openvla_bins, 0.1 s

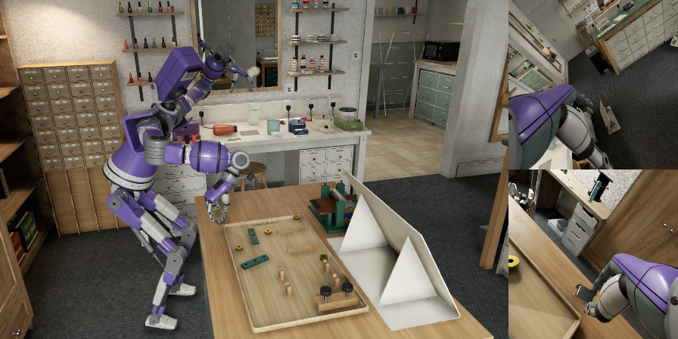R -128 171 1356, 3 92 38, -88 20 -43, 8, tips 14 32 124, 15 65 125, 7 45 63, -10 43 55. L -69 -438 2088, 2 93 37, -97 12 -23, 96, tips 15 12 123, 21 -106 124, 4 -106 125, -13 -107 122. Base. Camera 1580, -2 -93 -37

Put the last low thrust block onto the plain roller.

128 128 128 128 128 128 0 128 128 128 128 128 128 128 128 128 128 128 128 128 128 128 128 128 128 255 128 128 128 128 128 128 128 128 128 128 128 128 133 137 127
